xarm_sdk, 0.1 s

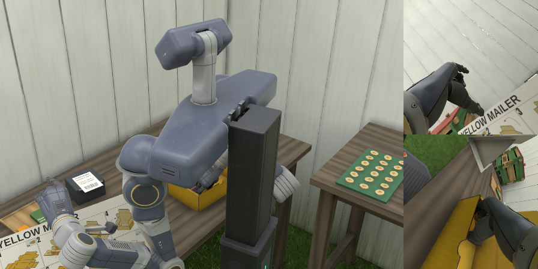R 195 -313 844, 36 -11 -93, 28 96 0, 26, tips 13 18 124, 15 72 125, 6 45 62, -10 43 56, -22 41 51. L 348 267 1148, 78 -32 -54, -41 38 -83, 72, tips 15 12 123, 15 -106 123, 6 -44 75, -10 -40 66, -21 -39 60. Base. Camera -449 925 1904, 40 -77 -50, -88 -47 0
right.set_servo_cartesian([194.7, -312.9, 843.6, -180.0, 22.1, 163.6])
right.set_gripper_position(227)
right.move_thumb(13.4, 18.3, 124.3)
right.move_index(15.0, 72.4, 125.4)
right.move_middle(6.2, 45.4, 62.5)
right.move_ring(-9.9, 43.1, 56.1)
right.move_little(-21.7, 41.3, 50.9)
left.set_servo_cartesian([347.8, 266.9, 1148.2, -122.9, 9.7, -118.7])
left.set_gripper_position(639)
left.move_thumb(14.7, 12.3, 123.0)
left.move_index(15.1, -106.0, 123.3)
left.move_middle(6.1, -43.8, 74.7)
left.move_ring(-9.7, -40.0, 66.1)
left.move_little(-21.0, -38.6, 60.3)
base.move(0.0, 0.0, 0.0)

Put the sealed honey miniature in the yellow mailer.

right.set_servo_cartesian([193.5, -312.9, 842.0, -180.0, 22.0, 163.5])
right.set_gripper_position(89)
right.move_thumb(15.4, 31.3, 122.3)
right.move_index(16.2, 60.7, 122.6)
right.move_middle(6.2, 45.4, 62.4)
right.move_ring(-10.1, 42.6, 55.9)
right.move_little(-21.0, 40.4, 51.6)
left.set_servo_cartesian([347.7, 267.1, 1148.1, -122.9, 9.6, -118.7])
left.move_thumb(14.9, 11.4, 123.4)
left.move_index(15.3, -105.3, 123.7)
left.move_middle(6.2, -43.4, 75.0)
left.move_ring(-9.6, -40.1, 66.7)
left.move_little(-20.8, -38.5, 60.6)
